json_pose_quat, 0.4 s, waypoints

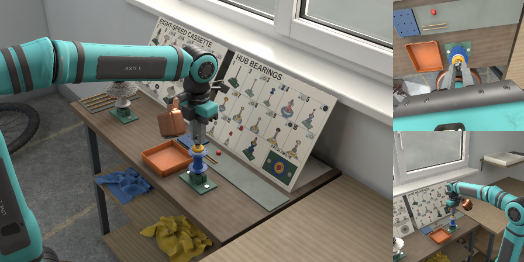R 562 -35 162, 0 0 -100, 16 -99 0, 16. Camera -57 -912 873, 48 69 -54, 82 -58 0
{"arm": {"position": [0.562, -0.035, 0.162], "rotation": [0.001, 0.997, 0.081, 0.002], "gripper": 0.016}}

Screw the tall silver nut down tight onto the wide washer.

{"arm": {"position": [0.563, -0.035, 0.163], "rotation": [0.001, 0.997, 0.080, 0.002], "gripper": 0.031}}
